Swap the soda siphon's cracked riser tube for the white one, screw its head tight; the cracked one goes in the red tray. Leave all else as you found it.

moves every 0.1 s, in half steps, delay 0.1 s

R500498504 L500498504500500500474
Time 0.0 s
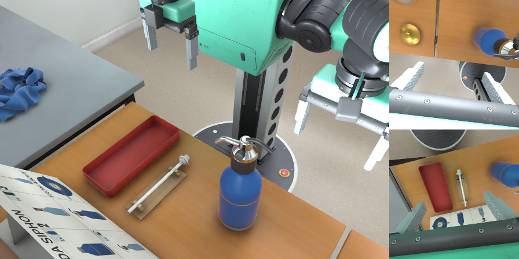C545 R485593397500600500575500434110e415551456 L556600336499600500425499566110e642571360

R500508500502502496500 L492492514500504500500
R502520496505504489500 L482484529500512500500e488488493
R500536494508508481500 L465478544498522499500e476480486
R500548489512512477500 L449478555500530500500e465474479
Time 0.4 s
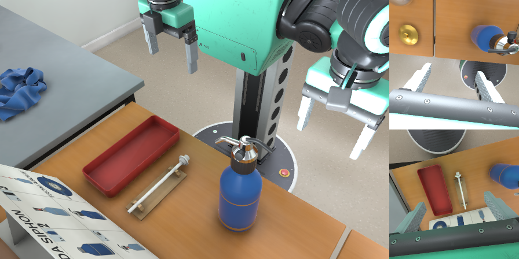C545 R486597396507600503573497432110e413556455 L553598341500600500431500572084e639569358

R502554486513512473500 L433486552500532500500e450466473
R505556483515514469500 L422498542500534500500e440458471
R506556481513514469500 L415512528500534500500e432452472
R507554479513514469500 L411522517500530500500e426452474
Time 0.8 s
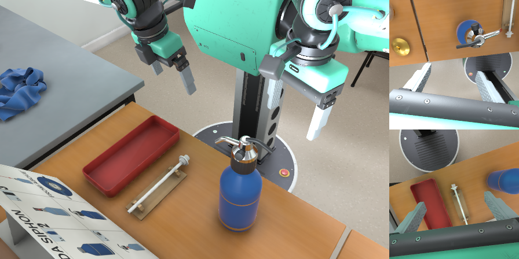C545 R486610392529595511564489424110e409570453 L537597350500600500451500587084e627560353

R508550480514514471500 L419526508500526500500
R509548478514514471500 L433526500499520502500
R512546477513514469500 L458518498499512502500
R512544475513514469500 L482506501
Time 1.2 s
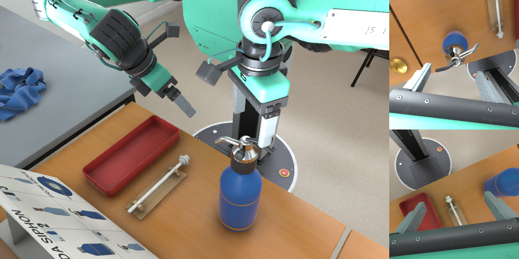C545 R488621386551585517553484417110e407585452 L523603350501600500464500593084e615555349

R513542473515514469500
R514540471514514471500
R515540469514514471500 L499498502
R516536467513514469500e515564489
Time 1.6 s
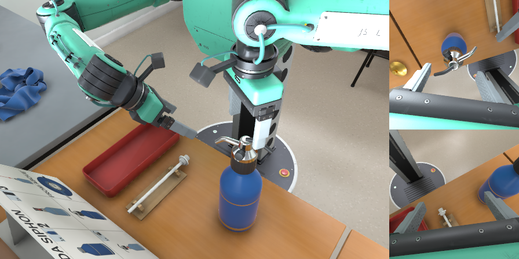C545 R491630380570569519541483410110e408600450 L523603350500600500464500593084e615554349

R518534466513514469500
R518532466515514469500
R519532465515514469500
R520528463512514470500
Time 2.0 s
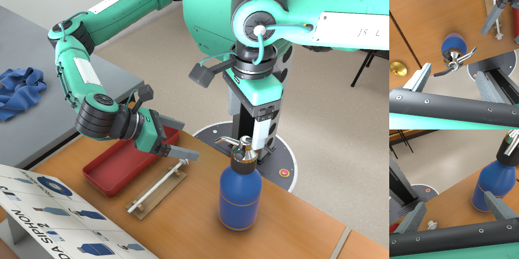C545 R494637372585549517528485405110e412614448 L523603350500600500464500593084e614554349

R520526463512514470500
R520524461514514471500
R521522459515514469500
R522520457515514469500e555568486
